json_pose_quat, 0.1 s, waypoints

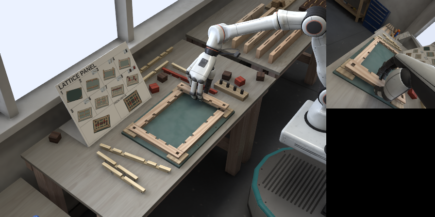R 550 301 43, -1 1 -100, 2 100 1, 30, tips 21 40 176, 33 92 178, 9 92 178, -15 61 79, -31 59 72. Base. Camera -255 1600 1318, 47 -58 -67, -78 -62 0
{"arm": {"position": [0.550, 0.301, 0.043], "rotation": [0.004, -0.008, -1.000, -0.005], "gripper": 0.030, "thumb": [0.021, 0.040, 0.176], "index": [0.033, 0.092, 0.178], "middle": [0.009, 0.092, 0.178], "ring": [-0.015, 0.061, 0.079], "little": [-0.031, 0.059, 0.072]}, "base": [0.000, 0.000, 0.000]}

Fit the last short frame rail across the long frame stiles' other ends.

{"arm": {"position": [0.550, 0.301, 0.040], "rotation": [0.006, -0.008, -1.000, -0.005], "gripper": 0.016, "thumb": [0.023, 0.062, 0.170], "index": [0.032, 0.081, 0.175], "middle": [0.009, 0.084, 0.175], "ring": [-0.015, 0.062, 0.079], "little": [-0.030, 0.059, 0.072]}, "base": [0.000, -0.001, 0.000]}
